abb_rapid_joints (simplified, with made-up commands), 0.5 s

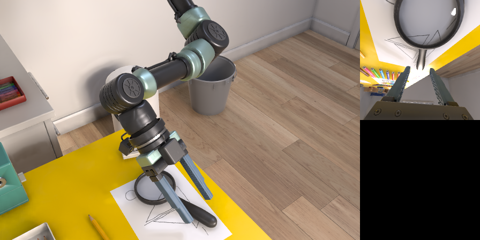R joints 128 -58 -105 88 -14 -99 -82, 594 210 775, 32 59 -74, -88 47 0, 52. Torso joints 444. Camera 972 244 1318, -74 -12 -66, -16 99 -1
MoveAbsJ [128.2,-58.4,-104.7,87.8,-14.4,-98.5,-82.5], v10, fine, tool0;
g_MoveTo 52.3;
Set_torso [444.1];

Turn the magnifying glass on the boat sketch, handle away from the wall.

MoveAbsJ [129.1,-53.8,-108.7,85.8,-9.1,-96.6,-78.8], v40, fine, tool0;
Set_torso [443.2];
